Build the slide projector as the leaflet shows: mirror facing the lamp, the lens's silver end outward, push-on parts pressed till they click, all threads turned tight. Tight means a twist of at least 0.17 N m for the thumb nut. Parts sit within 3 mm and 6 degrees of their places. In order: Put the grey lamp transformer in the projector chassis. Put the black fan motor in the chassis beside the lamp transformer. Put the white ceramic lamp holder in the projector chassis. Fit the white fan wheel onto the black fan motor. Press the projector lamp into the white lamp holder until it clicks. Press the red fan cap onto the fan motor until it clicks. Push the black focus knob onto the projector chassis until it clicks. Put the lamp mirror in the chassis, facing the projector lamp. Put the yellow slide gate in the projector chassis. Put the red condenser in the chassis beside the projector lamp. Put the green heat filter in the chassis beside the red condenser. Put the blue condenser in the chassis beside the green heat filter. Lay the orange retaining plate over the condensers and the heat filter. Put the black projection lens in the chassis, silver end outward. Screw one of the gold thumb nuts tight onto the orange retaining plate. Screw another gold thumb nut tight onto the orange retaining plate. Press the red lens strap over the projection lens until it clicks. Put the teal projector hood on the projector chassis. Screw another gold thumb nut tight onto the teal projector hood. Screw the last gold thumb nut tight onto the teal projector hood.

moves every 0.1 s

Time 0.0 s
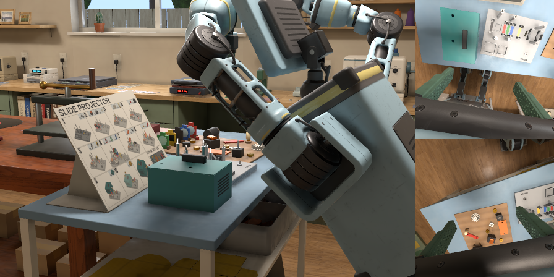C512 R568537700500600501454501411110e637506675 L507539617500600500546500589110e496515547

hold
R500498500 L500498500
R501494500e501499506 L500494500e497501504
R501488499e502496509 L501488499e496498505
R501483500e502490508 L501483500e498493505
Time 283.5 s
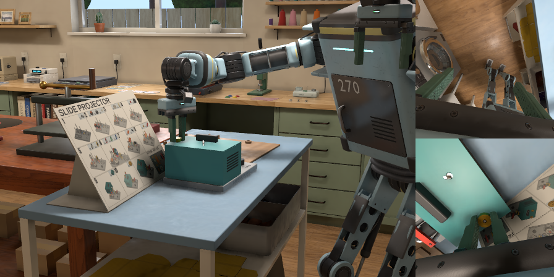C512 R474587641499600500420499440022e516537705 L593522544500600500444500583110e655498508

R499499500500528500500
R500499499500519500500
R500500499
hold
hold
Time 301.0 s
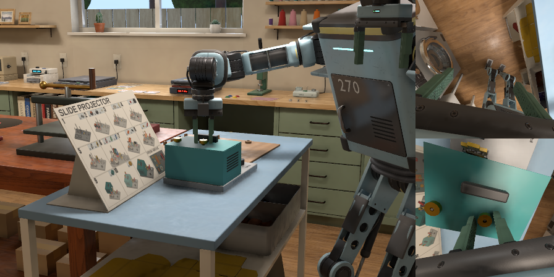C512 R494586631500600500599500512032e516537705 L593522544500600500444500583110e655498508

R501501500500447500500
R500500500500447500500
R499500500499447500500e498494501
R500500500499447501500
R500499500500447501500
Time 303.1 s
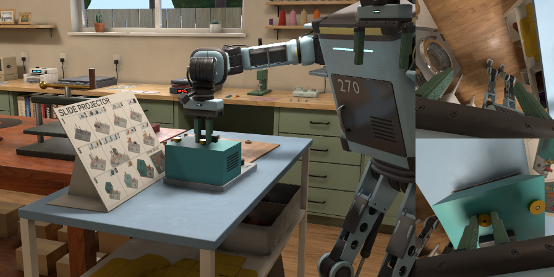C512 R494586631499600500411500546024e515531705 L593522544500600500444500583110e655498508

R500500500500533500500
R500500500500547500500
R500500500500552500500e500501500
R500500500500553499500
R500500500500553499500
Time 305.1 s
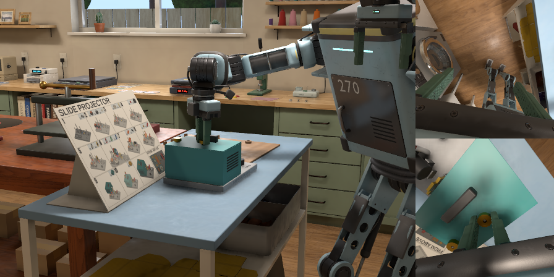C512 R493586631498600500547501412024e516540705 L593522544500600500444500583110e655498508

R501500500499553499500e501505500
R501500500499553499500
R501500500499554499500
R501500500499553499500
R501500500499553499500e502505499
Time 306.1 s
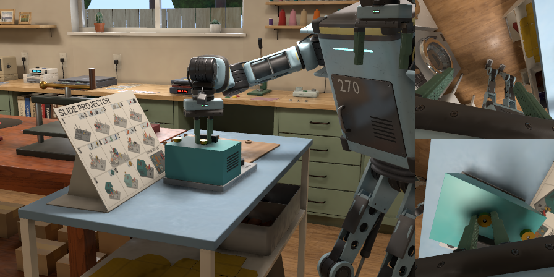C512 R494587631499600499401499490024e519548703 L593522544500600500444500583110e655498508

R500499500500521499500
hold
hold
hold
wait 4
R500498500500500500510
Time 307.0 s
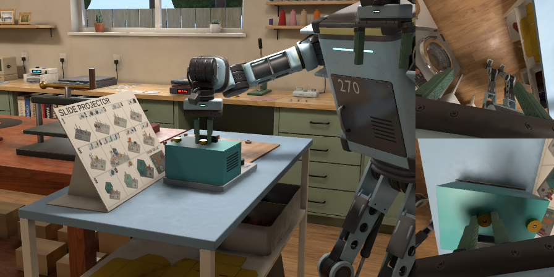C512 R494587631499600499400499508024e519548703 L593522544500600500444500583110e655498508

R500498500500500500508
hold
hold
R501501500500488500500
R501501500500468500500
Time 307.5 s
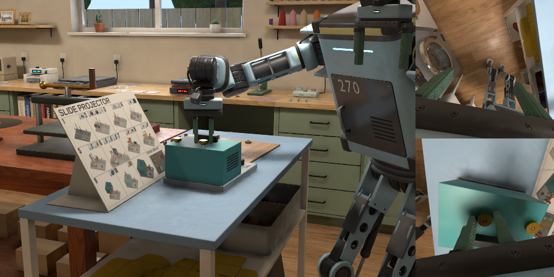C512 R494586631499600499400499495032e518548703 L593522544500600500444500583110e655498508

R500500500500453500500
R500500500500447500500
R500500500500447500500e497490503
R500500500500447500500
R499500500500447500500
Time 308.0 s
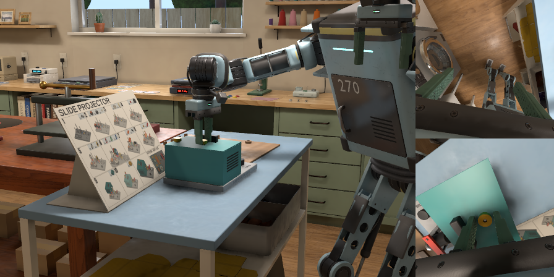C512 R494586631499600500439499421032e517544704 L593522544500600500444500583110e655498508

R500500500500447500500
R500499500499447500500
R500500500499447500500e498492503
R500501500500447501500
R500500500500447501500
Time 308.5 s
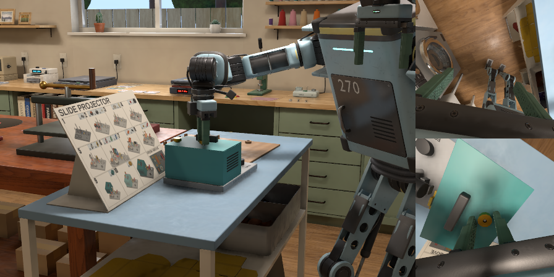C512 R494586631499600499541500409032e516540705 L593522544500600500444500583110e655498508

R500500500500447500500
R500500500500447500500e498493502
R500500500500447500500
R500500501500447501500
R500499500499446501500
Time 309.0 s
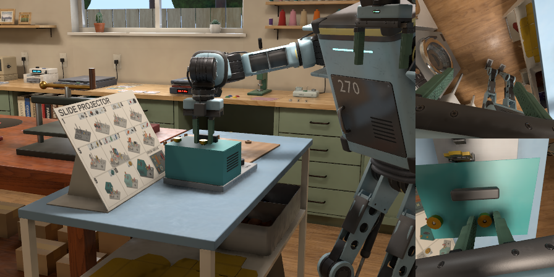C512 R494586631499600499599501483032e516538705 L593522544500600500444500583110e655499508

R500500500500446500500
R500500500500447500500e499493500
R500500500500447500500
R500499500500447501500
R500501500500447500500
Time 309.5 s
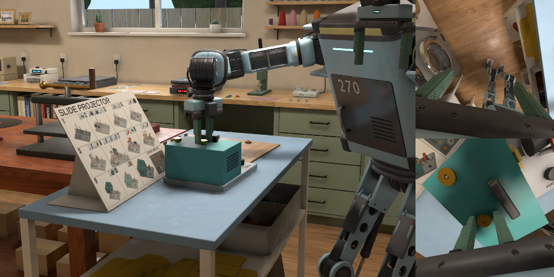C512 R494586631499600500569501573032e515535705 L593522544500600500444500583110e655498508

R500500500499447500500e499494501
R500500500499447500500
R500500500500447501500
R500500500500447501500
R500499499500447500500
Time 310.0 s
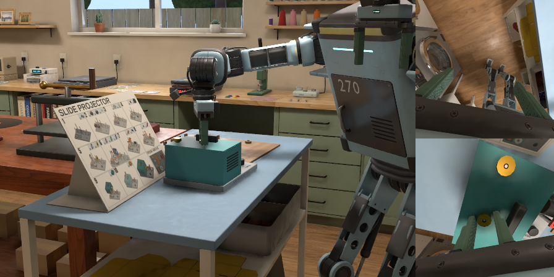C512 R494586631499600499478500597032e515533706 L593522544500600500444500583110e655498508

R500500500500447500500e499494500
R500500500500447500500
R500500501499447500500
R500500500499458500500
R500500500500479501500
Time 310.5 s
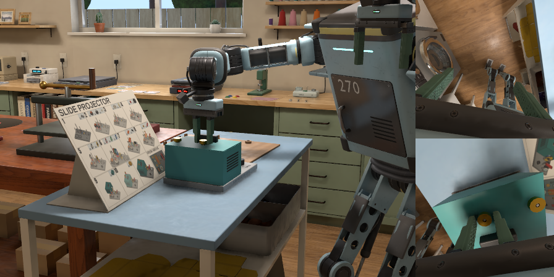C512 R494586631500600499412500547032e515532706 L593522544500600500444500583110e655498508

hold
R500500500500500500500
hold
R500500500500500500468
hold
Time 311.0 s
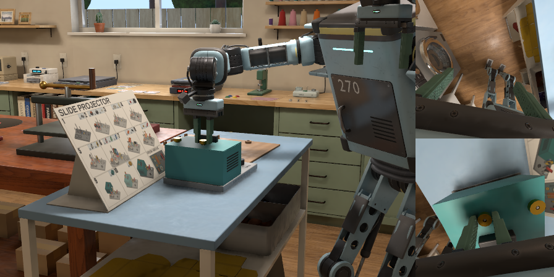C512 R494586631499600500411499546023e515532706 L593522544500600500444500583110e655498508

R500500500
hold
R500500500500512500500
R500500500500533499500
R500500500500548499500e500500500
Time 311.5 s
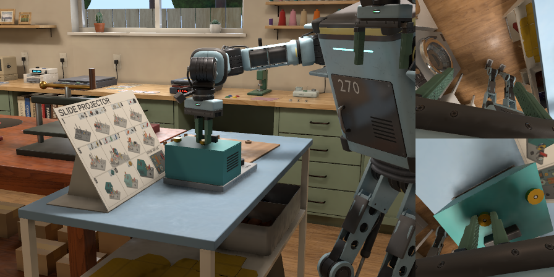C512 R494586631499600500429500571022e515532706 L593522544500600500444500583110e655498508

R500500500500552499500
R500500500500553499500
R500500500500553499500
R500500500500553499500
R500500501500554500500e500502500
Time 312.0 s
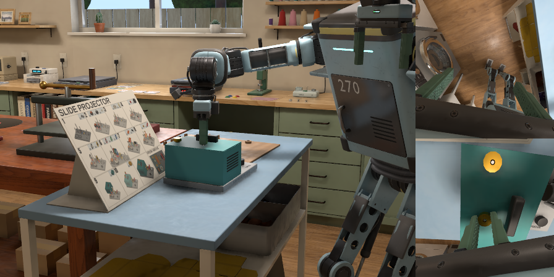C512 R494586631499600499519501598022e515534706 L593522544500600500444500583110e655498508

R500500501500554500500
R500500501500553499500
R500500501500553499500
R500500501500553499500e500502498
R500500501501553499500
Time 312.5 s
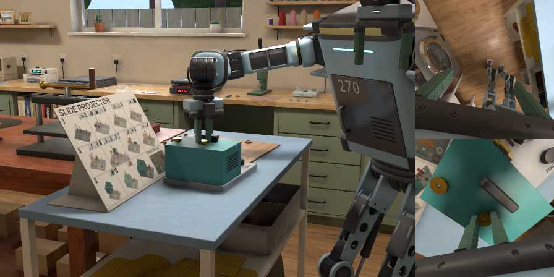C512 R494586631499600499588501547022e515536705 L593522544500600500444500583110e655498508

R500500501501553499500
R500500501500554499500
R500500501500554499500
R500500501500553499500e501503500
R501500501500553499500
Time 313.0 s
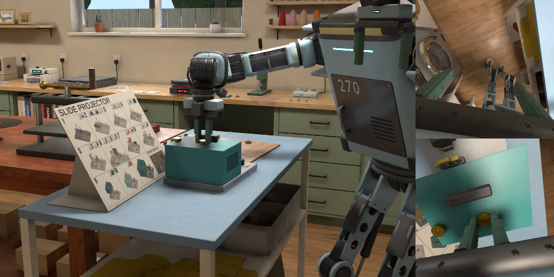C512 R493586631498600499583501445022e516538705 L593522544500600500444500583110e655498508

R501500501500553499500
R501500501500553498500
R501500501500553498500e501504500
R501500501500554499500
R501500501500553499500
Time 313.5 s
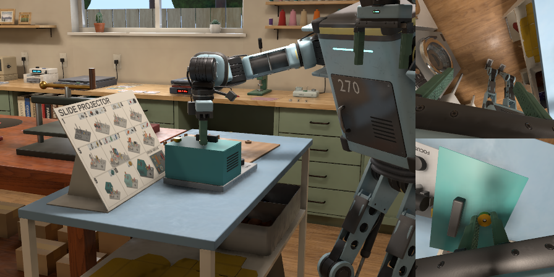C512 R493586631499600500500500400022e516541704 L593522544500600500444500583110e655498508

R501500501500553499500
R501500501500553499500
R501500500500553499500e501505499
R501500500500553499500
R501500500500553499500
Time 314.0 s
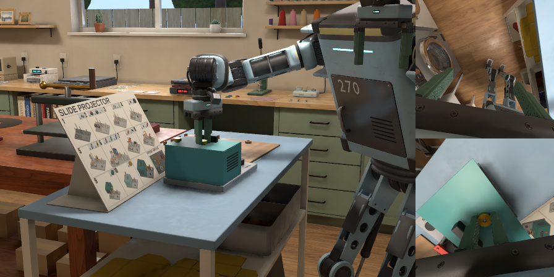C512 R493586631499600500417499444022e517544704 L593522544500600500444500583110e655499508

R501500500500554499500
R500500500500554499500
R500500500500541499500e502504499
R500500500500520499500
R500500500500506500500
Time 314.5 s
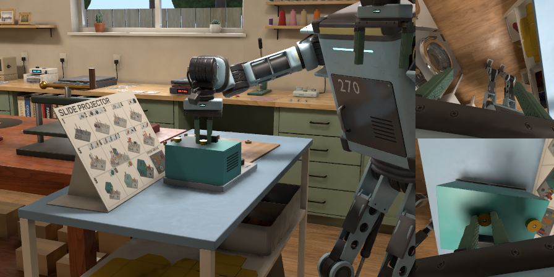C512 R494586631499600500400499508022e518547703 L593522544500600500444500583110e655498508

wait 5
R500501500
hold
hold
R500501500500500500510
hold
hold
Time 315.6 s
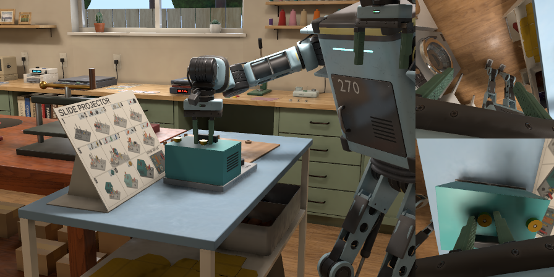C512 R494587631499600500400499509032e518548703 L593522544500600500444500583110e655498508

hold
R500500500500488500500
R500500500500467500500
R500499500500452500500
R500499500499448500500
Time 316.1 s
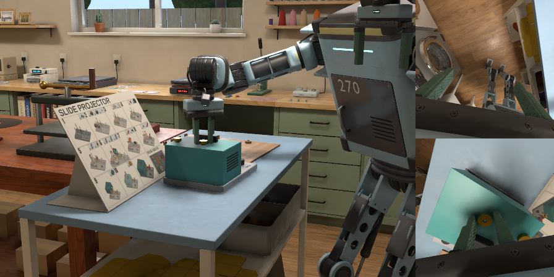C512 R494587631499600500409499459032e518546703 L593522544500600500444500583110e655498508

R500500500499447500500e497490503
R500500500500447500500
R500500500500447501500
R500501500500447500500
R500499500500447500500
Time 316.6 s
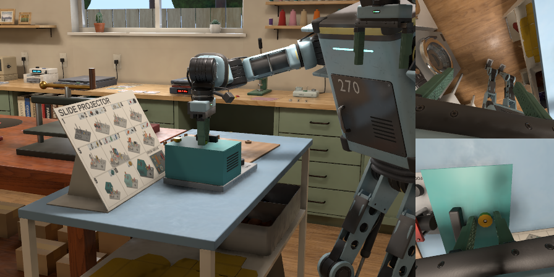C512 R494587631500600500483499401032e517543704 L593522544500600500444500583110e655498508

R500500500500447500500e497491502
R500500500500447500500
R500499500500447500500
R500499500499447501500
R500500500499447501500
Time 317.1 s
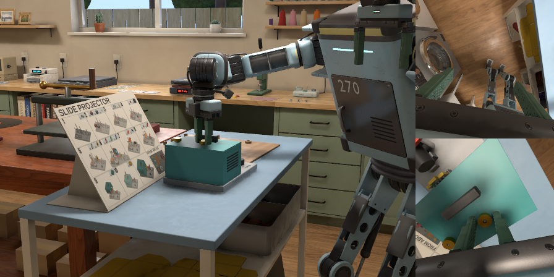C512 R494586631499600499572500431032e516539705 L593522544500600500444500583110e655498508

R500500500500447500500e499493501
R500500500500446500500
R500500500500446500500
R500501500500447500500
R500500499500447501500e499493500
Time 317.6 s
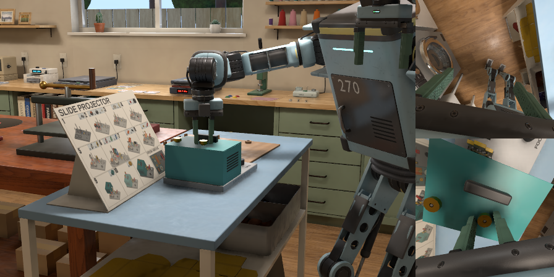C512 R494587631500600499598500522032e516537705 L593522544500600500444500583110e655498508

R500500500500447501500
R500499500500447501500
R500500500500447500500
R500500500500447500500
R500500500500447500500e499494501
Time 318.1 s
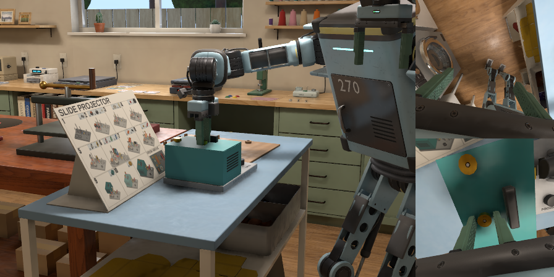C512 R494587631499600500536500593032e515535705 L593522544500600500444500583110e655498508

R500500500499447500500
R500499500499447500500
R500500500500447500500
R500500500500447501500e499495500
R500500499500458501500
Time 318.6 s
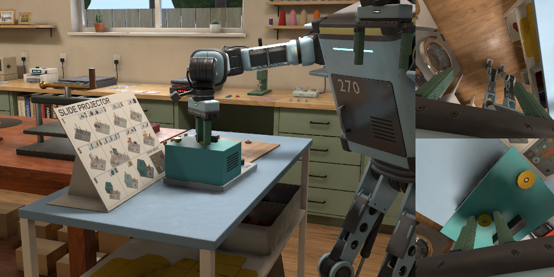C512 R494586631499600500444500583032e515532705 L593522544500600500444500583110e655498508

R500500500500479500500
R500500500
hold
hold
R500500500500500500468
hold
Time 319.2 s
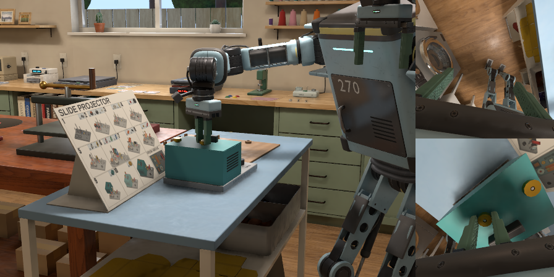C512 R494586631500600500436500576023e515532705 L593522544500600500444500583110e655498508

hold
hold
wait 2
R500500500500523500500
R500500500500545500500
R500500500500554500500
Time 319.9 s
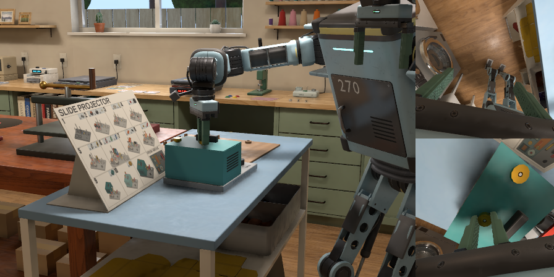C512 R494586631499600500472500596022e515533705 L593522544500600500444500583110e655498508

R500500500500554500500e500501500
R500500500500555500500
R500500500500555499500
R500500500500555499500
R500500500500555499500
